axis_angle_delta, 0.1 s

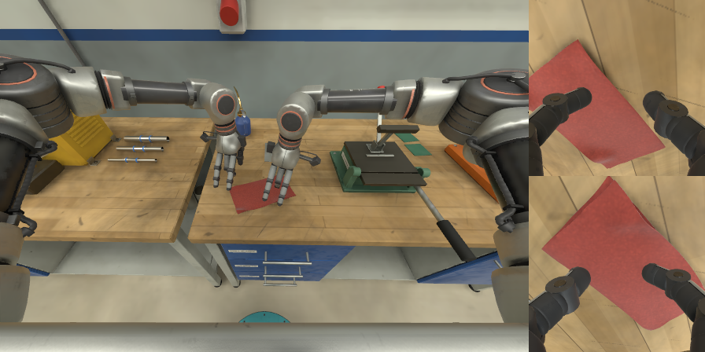R 518 -54 81, 4 8 -100, -95 30 -1, 40, tips 0 -30 145, 23 103 129, 0 28 147, -23 103 129. L 569 98 80, -4 -8 -100, 95 -31 -1, 40, tips 0 30 145, 23 -102 129, 0 -28 146, -23 -103 129. Base. Head 0 48. Camera 129 0 522, 67 0 -74, 0 -100 0

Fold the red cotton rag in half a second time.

right position: -1.5 0.1 0.0; rotation: 0.13 -0.03 -0.99 9.1; gripper: 4.0; thumb: 0.0 0.0 0.0; index: 0.0 0.0 0.0; middle: 0.0 0.1 0.0; ring: 0.0 0.0 0.0
left position: 0.1 -0.8 0.1; rotation: -0.15 0.03 -0.99 8.6; gripper: 4.0; thumb: 0.0 0.0 0.0; index: 0.0 0.0 0.0; middle: 0.0 0.0 0.0; ring: 0.0 0.0 -0.1
base: 0.0 0.0 0.0
head: -0.1 0.0
